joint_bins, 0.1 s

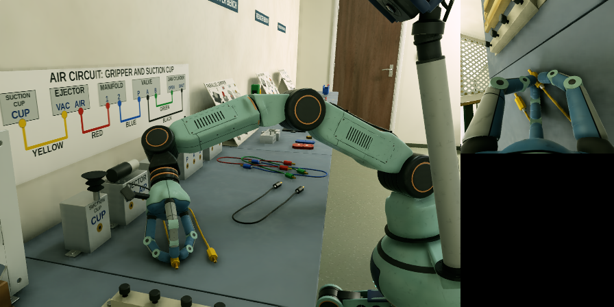R joints -33 43 53 43 77 77, 454 506 13, -41 64 -65, 36 -54 -76, 7, tips 0 -10 142, 12 3 143, -12 3 143. Torso joints 21. Base. Camera 176 1053 371, 28 -92 -26, -96 -29 0

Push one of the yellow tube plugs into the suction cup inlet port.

128 128 126 128 130 129 12 128 128 128 127 128 127 129 128 127 128 128 128 128
